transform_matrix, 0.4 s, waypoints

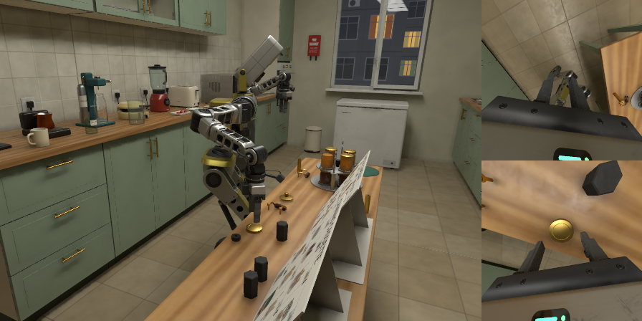R 134 -676 63, 0 0 -100, 25 -97 0, 71. L 268 389 273, 0 0 -100, 57 -82 0, 30. Base. Camera 166 -1697 557, -8 96 -29, 100 8 1
right matrix: 0.967 0.255 -0.003 0.134 0.255 -0.967 0.000 -0.676 -0.002 -0.001 -1.000 0.063; gripper: 0.071
left matrix: 0.822 0.570 -0.002 0.268 0.570 -0.822 -0.002 0.389 -0.002 0.000 -1.000 0.273; gripper: 0.030
base: 0.000 0.000 0.000

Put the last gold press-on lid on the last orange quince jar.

right matrix: 0.966 0.257 -0.001 0.135 0.257 -0.966 -0.001 -0.675 -0.001 0.001 -1.000 0.014
left matrix: 0.821 0.571 0.000 0.268 0.571 -0.821 -0.001 0.389 -0.001 0.001 -1.000 0.273
